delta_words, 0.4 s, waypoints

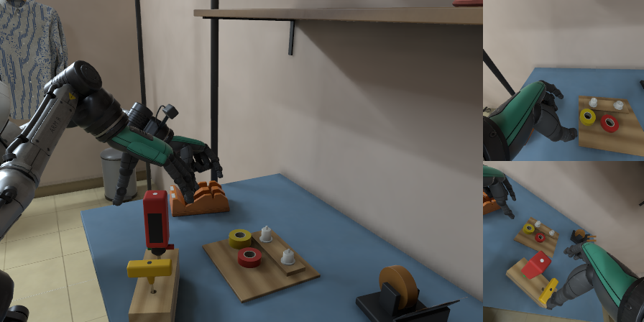R -146 295 595, 0 100 0, 95 0 30, 96, tips 15 -12 123, 21 106 124, 4 106 125, -13 107 122, -28 104 102. L -74 377 858, 45 84 -31, -62 4 -79, 48, tips 15 -4 124, 15 -90 125, 6 -44 75, -10 -41 66, -21 -39 60. Camera 542, 1 36 93, 100 -3 0

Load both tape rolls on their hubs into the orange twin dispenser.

R right 0 L right 57 down 67 near 23 tipnear 6 ccw 8 tipright 6 close 1t500500500m500500500r500500500l500500500
